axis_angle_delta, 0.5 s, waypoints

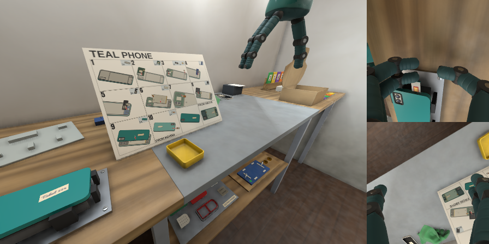R 510 -282 232, 0 0 -100, 0 100 0, 126, tips 0 -75 146, 12 74 147, -12 74 147. L 312 335 25, -22 -9 -97, 90 37 -24, 24, tips 0 22 130, 12 -20 131, -12 -20 131. Base. Camera 199 -12 227, 90 -12 -43, -13 -99 0

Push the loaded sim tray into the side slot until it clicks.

right position: 0.0 0.0 0.0
left position: 0.5 -1.0 -0.7; gripper: 2.5; thumb: 0.0 0.0 0.0; index: 0.0 0.0 0.0; middle: 0.0 0.0 0.0
base: 0.0 0.0 0.0
